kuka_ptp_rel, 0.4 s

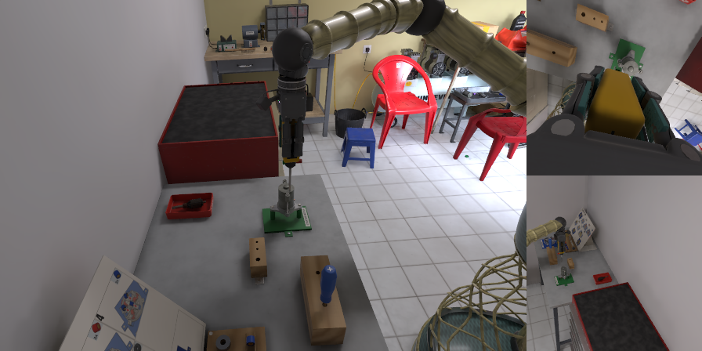R joints 123 17 66 77 -56 -85 35, 822 22 311, 0 0 -100, 31 -95 0, 42. Torso joints 573. Camera 729 699 695, 20 -79 -57, -98 -22 -4

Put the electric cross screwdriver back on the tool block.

PTP_REL {A1 0.13, A2 -5.55, A3 1.71, A4 2.55, A5 1.21, A6 2.49, A7 9.17}
GRIP(31.7)
